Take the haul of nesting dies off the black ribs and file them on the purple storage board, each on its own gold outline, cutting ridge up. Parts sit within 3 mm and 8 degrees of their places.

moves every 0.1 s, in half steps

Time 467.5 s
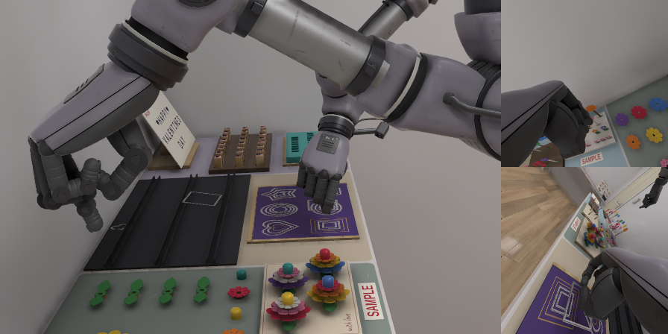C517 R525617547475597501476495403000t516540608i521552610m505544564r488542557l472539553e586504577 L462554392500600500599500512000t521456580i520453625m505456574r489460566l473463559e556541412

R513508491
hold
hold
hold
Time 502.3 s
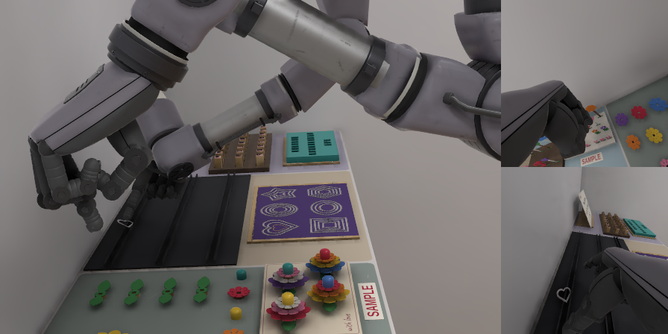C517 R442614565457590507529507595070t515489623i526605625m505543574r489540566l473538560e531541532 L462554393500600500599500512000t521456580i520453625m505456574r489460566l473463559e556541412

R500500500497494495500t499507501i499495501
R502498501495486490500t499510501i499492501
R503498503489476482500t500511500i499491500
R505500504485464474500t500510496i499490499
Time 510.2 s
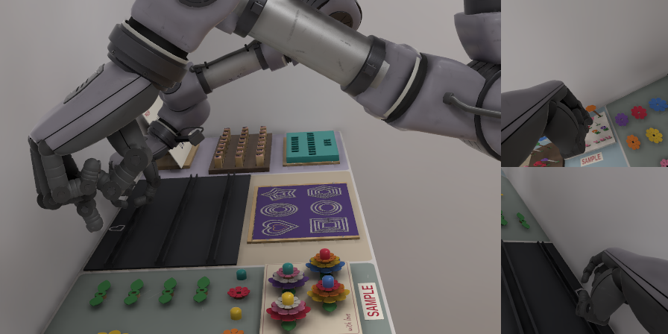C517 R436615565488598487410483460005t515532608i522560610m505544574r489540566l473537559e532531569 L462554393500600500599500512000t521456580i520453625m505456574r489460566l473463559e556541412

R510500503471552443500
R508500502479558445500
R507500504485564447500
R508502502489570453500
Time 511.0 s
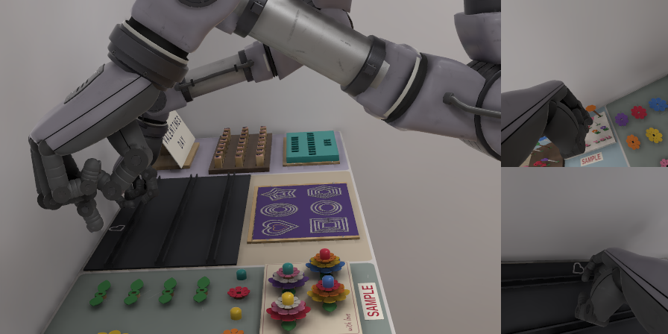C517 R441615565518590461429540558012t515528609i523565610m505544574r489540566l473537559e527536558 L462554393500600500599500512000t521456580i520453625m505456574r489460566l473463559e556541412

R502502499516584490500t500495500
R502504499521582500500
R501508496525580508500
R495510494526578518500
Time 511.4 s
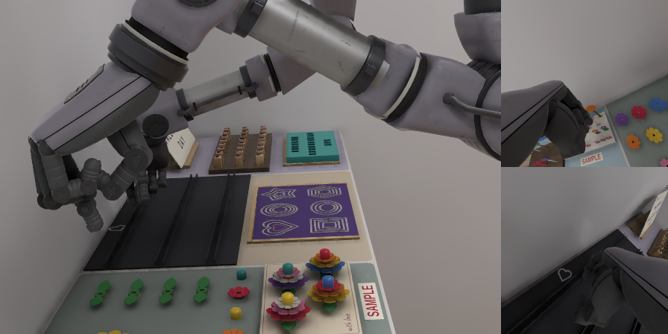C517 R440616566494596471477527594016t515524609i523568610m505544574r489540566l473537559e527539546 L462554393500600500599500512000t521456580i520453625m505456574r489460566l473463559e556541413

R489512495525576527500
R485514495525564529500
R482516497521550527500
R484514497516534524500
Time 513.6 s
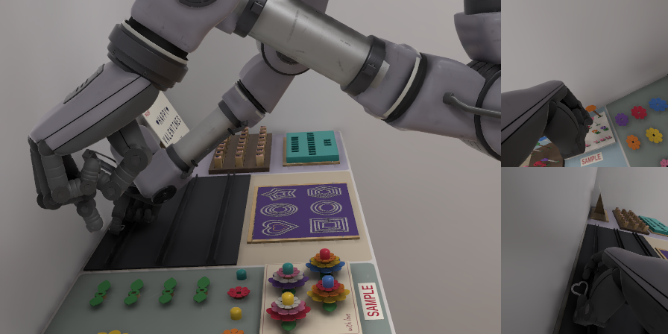C517 R430626566460591503523507597016t515525608i523568610m505544574r489540566l473537559e512538531 L462554393500600500599500512000t521456580i520453625m505456574r489460566l473463559e556541412

hold
Ri499495500
Rt500499499i500499499
Rt501502499i500496498m500500498r500500498l500500498
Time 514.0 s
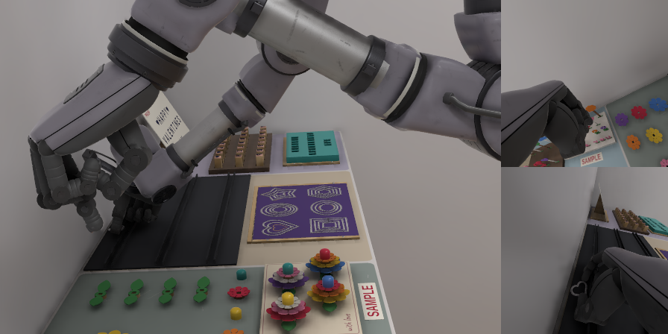C517 R430626567460591503523507597012t515527608i522564610m505544574r489540566l473537559e512538531 L462554393500600500599500512000t521456580i520453625m505456574r489460566l473463559e556541412

Rm500500497r500500497
Rm500500497r500500497l500500497
Rm500500497r500500497
Rt500503499m500500497r500500497l500500498
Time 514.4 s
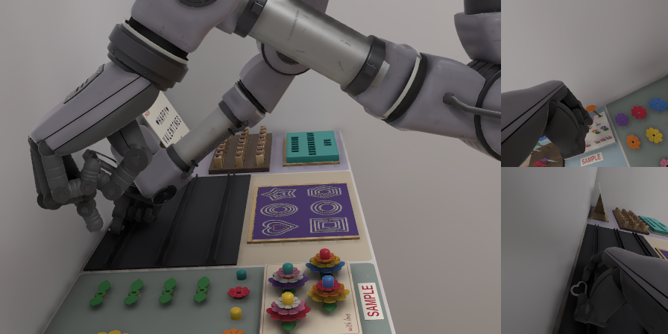C517 R430626567460591503523507597012t516527608i522564610m505544571r489540562l473537556e512538531 L462554393500600500599500512000t521456580i520453625m505456574r489460566l473463559e556541412

Rm500500497r500500497l500501498
Rt500502499i500497499m500500497r500501498
Rm500500499
Rr500501500
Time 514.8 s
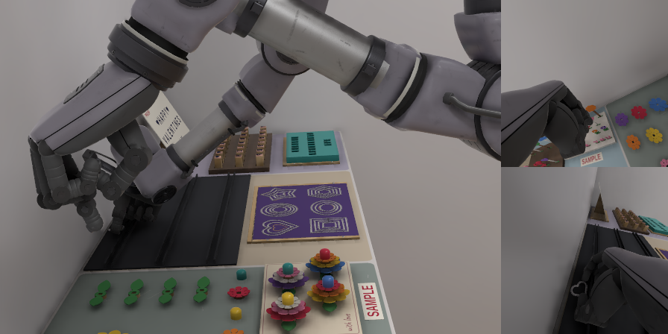C517 R430626566460591503523507597012t515527608i522564610m505544567r488541559l473538554e512538531 L462554393500600500599500512000t521456580i520453625m505456574r489460566l473463559e556541412

R500498500r500500501
R500496500
R500494500
R498494499
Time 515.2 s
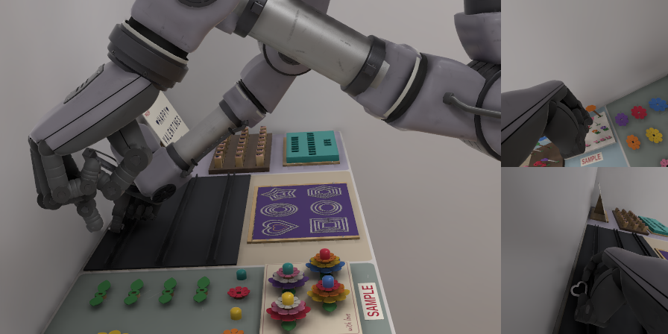C517 R430625566460591503523507597012t515527608i522564610m505544568r488541560l473538554e512538531 L462554393500600500599500512000t521456580i520453625m505456574r489460566l473463559e556541412

R500494500
R500492500
R500490500
R500488500
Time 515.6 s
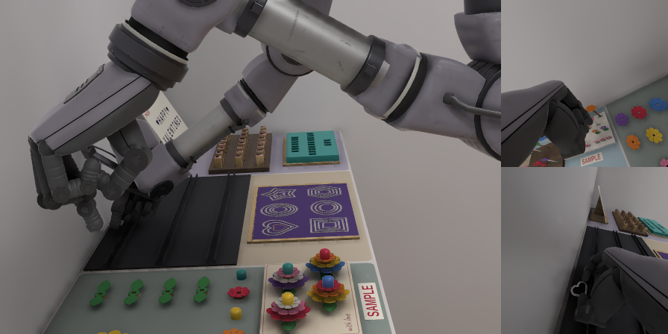C517 R430623566460591503523507597012t515527608i522564610m505544568r488541560l473538554e514539532 L462554393500600500599500512000t521456580i520453625m505456574r489460566l473463559e556541412

R500490500
R500492500
hold
R500498500
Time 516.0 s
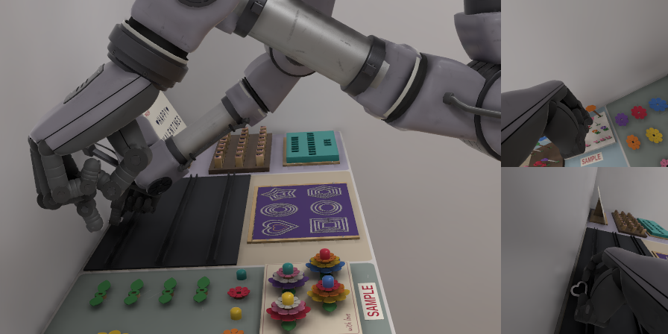C517 R430621566460591503523507597012t515527608i522564610m505544568r488541560l473538554e515539532 L462554393500600500599500512000t521456580i520453625m505456574r489460566l473463559e556541412

hold
hold
R513492500502496501500
R528484496502490501500
R552478493500482500500
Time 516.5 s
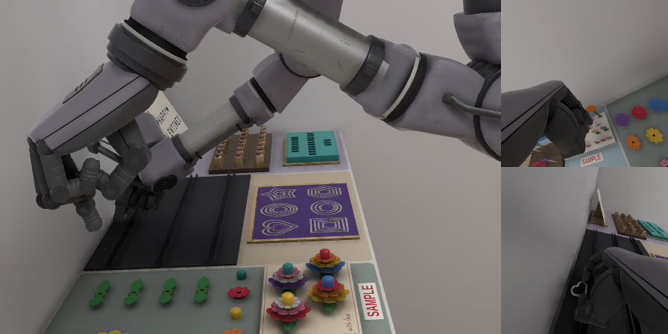C517 R433619566459591503520506598012t515527608i522564610m505544568r488541560l473538554e520540532 L462554393500600500599500512000t521456580i520453625m505456574r489460566l473463559e556541412

R569470492499472502500
R593468491499464502500
R612470488499458502500t501503500i500496499
R619480486499458502500t501504499i500496498m500500499r500500499
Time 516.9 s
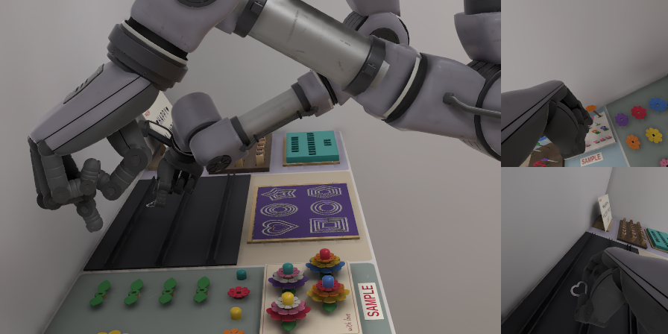C517 R453613563460591492494506600012t515527608i522564610m505544568r488541560l473538554e550540537 L462554393500600500599500512000t521456580i520453625m505456574r489460566l473463559e556541412

R621488487499460502500t501505499i500495498l500501499
R622498485499464504500m500500498r500501498
R620508484499468504500r500501498l500501498
R620520484499470502500m500500498
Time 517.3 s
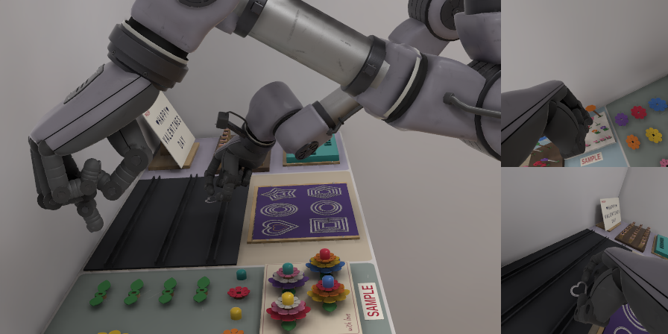C517 R479612559462590481467506594012t515527609i522563610m505544566r488542558l472539553e577529543 L462554393500600500599500512000t521456580i520453625m505456574r489460566l473463559e556541412

R613528487499472502500
R598532488498478501500
R574530491498486499500
R548524494498492499500
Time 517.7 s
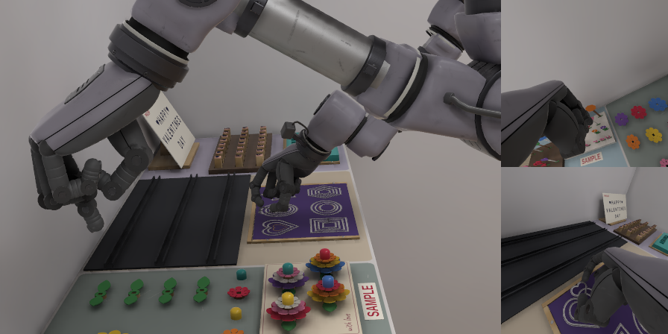C517 R501618556465590475452506588012t515527609i522563610m505544565r488542558l472540552e589520548 L462554393500600500599500512000t521456580i520453625m505456574r489460566l473463559e556541412

R530518497498496499500
R513510500t501503499i500497499m500500501r500500501l500500501
Rm500500502l500499502
Rm500500503r500499502
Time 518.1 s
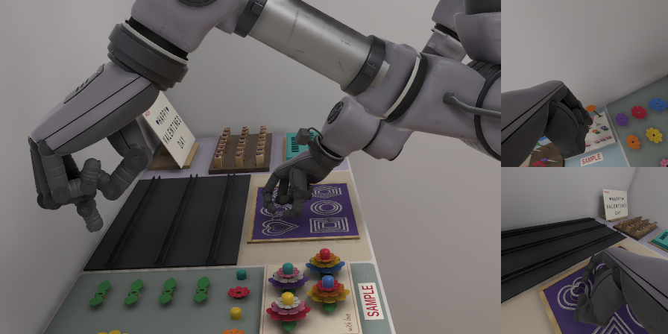C517 R505620556466590473450507587011t515527609i522563610m505544565r488542558l472539553e589519550 L462554393500600500599500512000t521456580i520453625m505456574r489460566l473463559e556541412

Ri500497499
Rt500502500i500498500
Rt500500501i500500501m500500507r500499507l500499506
Rt500503501i500497501r500499506
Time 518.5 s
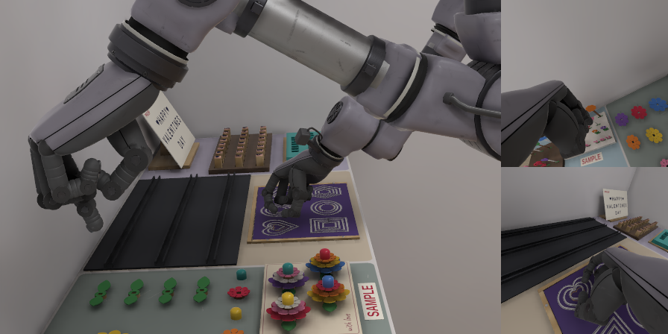C517 R505620556466590473450507587007t516530608i522560609m505544569r489541562l473538556e589519550 L462554393500600500599500512000t521456580i520453625m505456574r489460566l473463559e556541412

Rt500505500i500496500m500500505
Ri500495500r500500501l500500501
Rt500504500i500495500
Rt500503500i500495500
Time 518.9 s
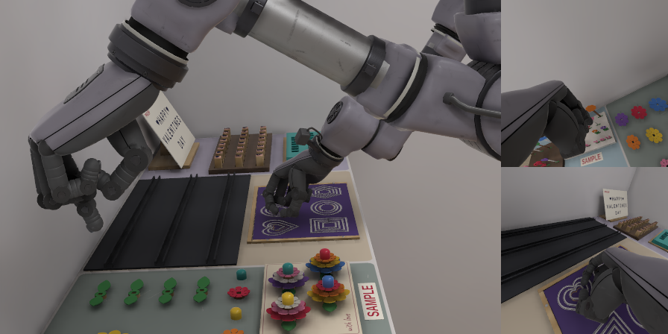C517 R505620556466590473450507587000t516535608i522554610m505544574r489540566l473538560e589519550 L462554393500600500599500512000t521456580i520453625m505456574r489460566l473463559e556541412

Rt500503500i500495500
R500500500500498500500t500504500
R500500500506490500500t500504500
R500500500509486499500t500505500
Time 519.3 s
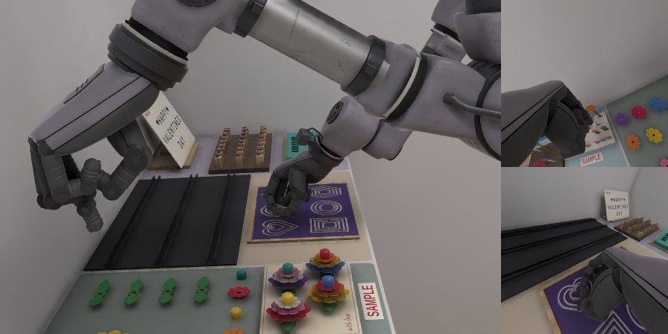C517 R505620556467591474448505585000t516539609i521550610m505544574r489540566l473538560e589519551 L462554393500600500599500512000t521456580i520453625m505456574r489460566l473463559e556541412

Rt500500499i500499499
Rt500502498i500497498m500500498r500500499l500500499
Rt500503498m500500497r500500497l500500497
R500500500503494497500t500503499m500500497
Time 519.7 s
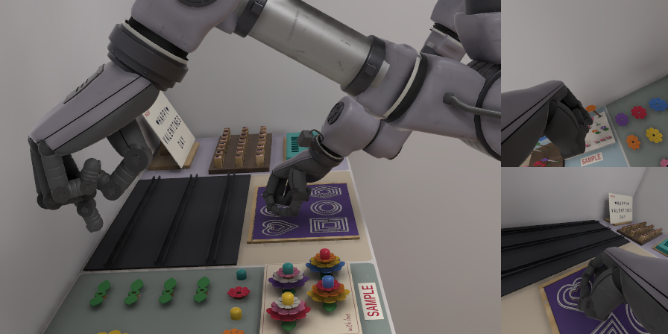C517 R505620556468591475445504583000t515539608i521550609m505544572r489540565l473538558e589518551 L462554393500600500599500512000t521456580i520453625m505456574r489460566l473463559e556541412

R498500499506486494500m500500497r500500497l500500497
R496498499512478489500m500500497r500501498l500501498
R496498501517468484500r500501498
R494498498525458480500
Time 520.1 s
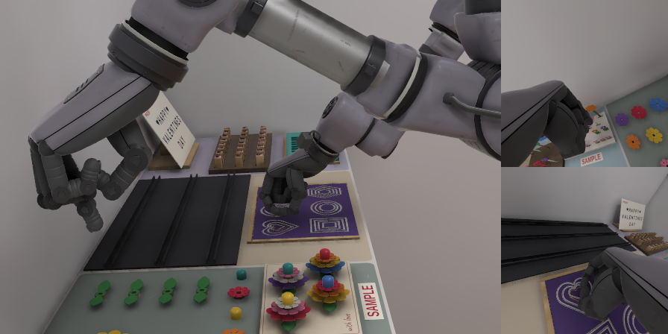C517 R505620556480596478432502573000t515540608i521550609m505544569r489541561l473539555e589519551 L462554393500600500599500512000t521456580i520453625m505456574r489460566l473463559e556541412

R495498496534448479500
R496500493541438481500
R498500493548432486500
R497500495554428489500
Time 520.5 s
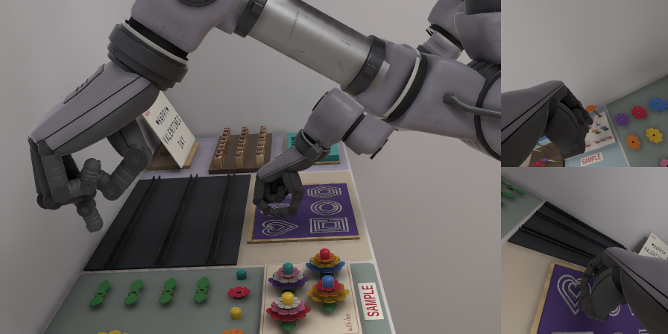C517 R504620556498600504407497535000t515540608i521550609m505544569r488541561l473539555e589520547 L462554393500600500599500512000t521456580i520453625m505456574r489460566l473463559e556541412

R499502496552432495500
R501502496546436501500
R506502495538444505500
R505502497533450510500
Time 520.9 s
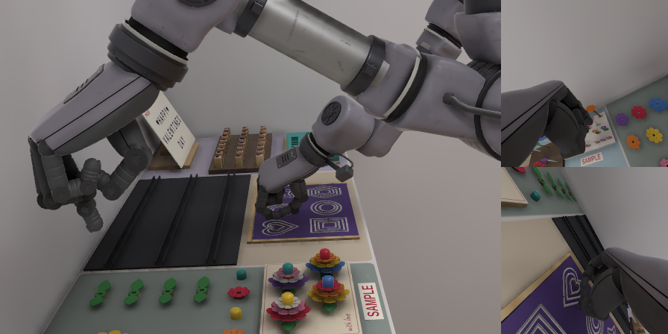C517 R504620556488592538401493486000t515540608i521550609m505544569r488541561l473539555e588519553 L462554393500600500599500512000t521456580i520453625m505456574r489460566l473463559e556541412

R505504497524460511500
R504504501517470507500
R502502501511480505500
R500500500
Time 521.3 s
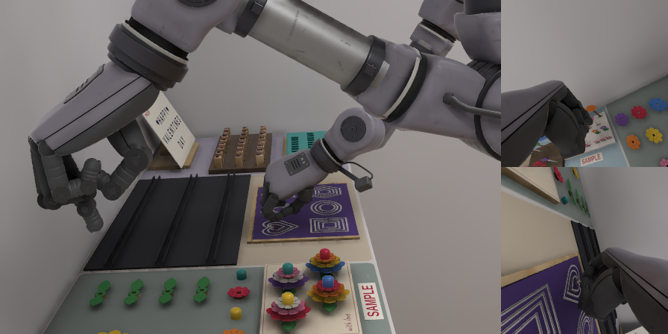C517 R504621556472584547408491461000t515540608i521550609m505544569r488541561l473539555e586518559 L462554393500600500599500512000t521456580i520453625m505456574r489460566l473463559e556541412

hold
hold
R501506502
R501514502498498499500
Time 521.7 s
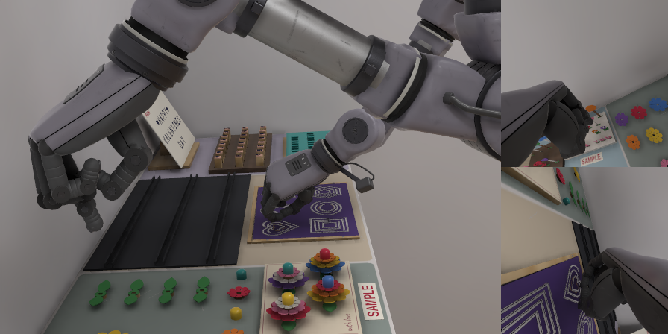C517 R504621556471584546409490461000t515540608i521550609m505544569r488541561l473539555e586518559 L462554393500600500599500512000t521456580i520453625m505456574r489460566l473463559e556541412

R499514502
R499512502
R502510501
R501508498
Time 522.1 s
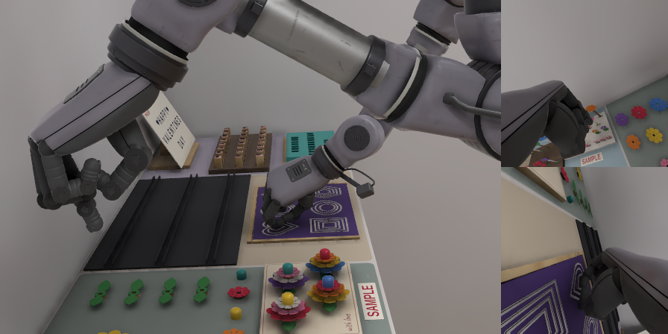C517 R505624557471584545409490460000t515540608i521550609m505544569r488541561l473539555e584519560 L462554393500600500599500512000t521456580i520453625m505456574r489460566l473463559e556541412

Rt501502499
Ri500499499
Rt500501499
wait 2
R502500499t501503499i500498499m500500499l500500499
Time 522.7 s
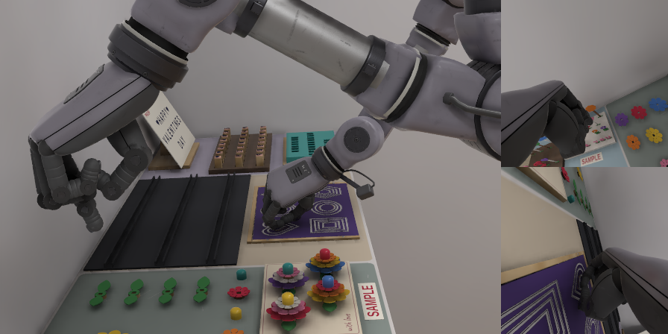C517 R504624556471584545409490460000t515539608i521549609m505544569r488541561l473539555e584519559 L462554393500600500599500512000t521456580i520453625m505456574r489460566l473463559e556541412

R507500498t501504498i500497498m500500498r500500499
R509500497m500500497r500501498l500501498
R507500496t501504498i500496498m500501498r500501498
Rt501504499m500501498r500501498l500501498
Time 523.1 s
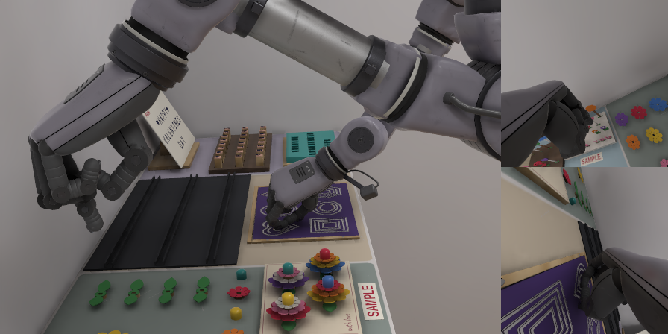C517 R506624556471584545409490460000t515540608i521549609m505544566r488542559l472540553e584519559 L462554393500600500599500512000t521456580i520453625m505456574r489460566l473463559e556541412

Rl500500499
R500498500t501503499r500500499
R500494500t501501499i500499499m500500501
R499490502m500499502r500499501l500499501
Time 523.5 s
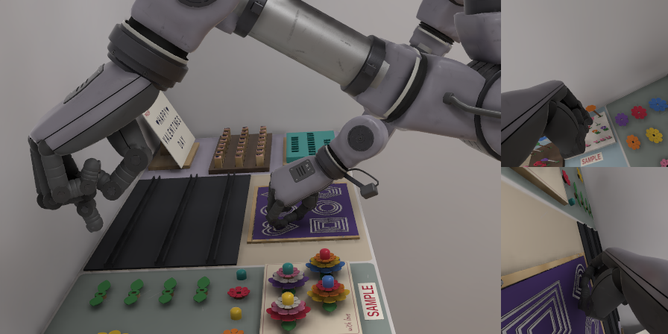C517 R506623556471584545409490460000t515540608i521549609m505545565r488542558l472539552e585518559 L462554393500600500599500512000t521456580i520453625m505456574r489460566l473463559e556541412

R499486502i500499499m500499502r500499502l500499502
R500484500
R500484500m500500501
R500490500m500500501r500500501
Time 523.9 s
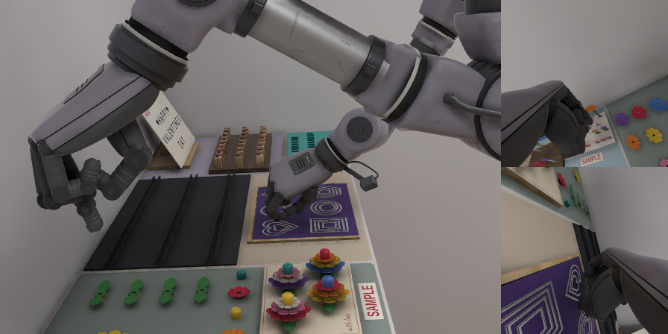C517 R506620556471584545409490460000t515539608i521550609m505544567r488541560l473539554e587517560 L462554393500600500599500512000t521456580i520453625m505456574r489460566l473463559e556541412

hold
hold
hold
R499500498504508501500
R497500497506518502500
